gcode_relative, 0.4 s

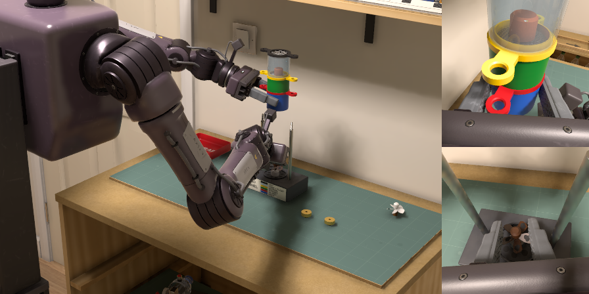R 653 -104 96, 78 25 -57, 31 -95 0, 30. L 656 -101 270, 34 -89 -31, -93 -36 0, 54. Base. Camera -756 -1175 910, 68 61 -40, 67 -74 0

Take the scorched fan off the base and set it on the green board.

T1 G91 G1 X0.2 Y0.4 Z0.1 A0.0 B0.0 C0.0 S3.1
T2 G91 G1 X0.0 Y0.0 Z0.0 A0.0 B0.0 C0.0 S44.6
